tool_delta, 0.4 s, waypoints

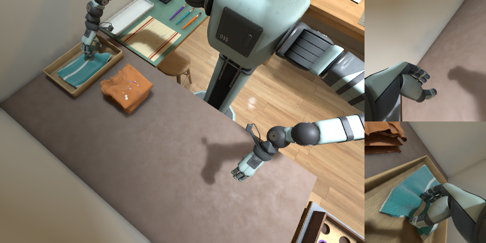R -420 783 705, -1 100 -3, -60 -3 -80, 61, tips 13 3 105, 18 75 105, 3 78 105, -10 75 102. L 256 681 82, -6 100 -7, 65 9 76, 27, tips 13 -20 104, 18 -59 105, 4 -60 105, -11 -60 103. Base. Camera 1616, 6 93 37, 100 -7 0

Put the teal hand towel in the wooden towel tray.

R500493469500500500495t500502500i500498500m500496500r500499500 L500500500500500500501t500500500i500499500m500500500r500500500 B500500500
